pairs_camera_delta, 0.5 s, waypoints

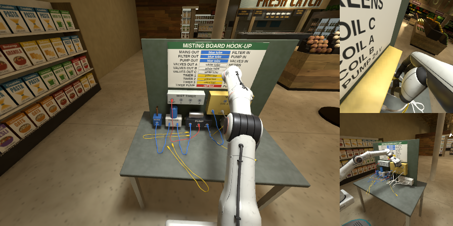R 491 -70 915, 2 62 79, 100 4 -5, 0, tips 24 52 155, 26 78 157, 9 64 89, -14 62 80, -32 59 72. Base. Camera 1584, 0 -81 -59

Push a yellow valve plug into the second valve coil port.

position x=+0 y=-3 z=+5 rotation rx=-0.2 ry=+0.8 rz=+0.6 grip=+1 thumb thumb_x=+4 thumb_y=+22 thumb_z=-12 index index_x=+5 index_y=-21 index_z=-14 middle middle_x=+0 middle_y=+0 middle_z=+0 ring ring_x=+0 ring_y=+1 ring_z=-1 little little_x=+1 little_y=+0 little_z=+0 | base forward=+0 left=+0 turn_left=+0.0
